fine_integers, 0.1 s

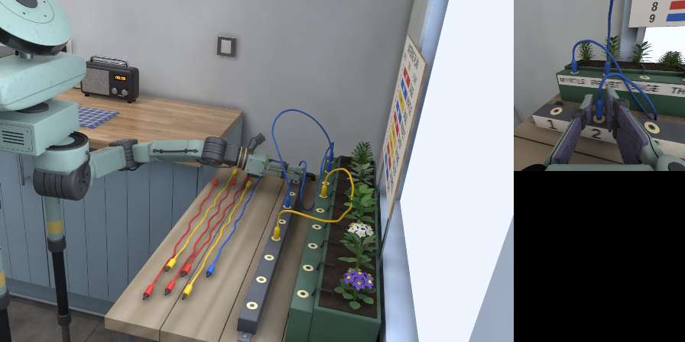R 807 275 71, 98 15 -16, 15 -99 0, 19. Base. Camera 849 -1046 628, -11 91 -40, 98 16 10
80712,27482,7077,-23144,-1807,-19678,1949,0,0,0

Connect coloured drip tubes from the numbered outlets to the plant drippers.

80700,27473,7078,-23141,-1808,-19682,0,0,4,0
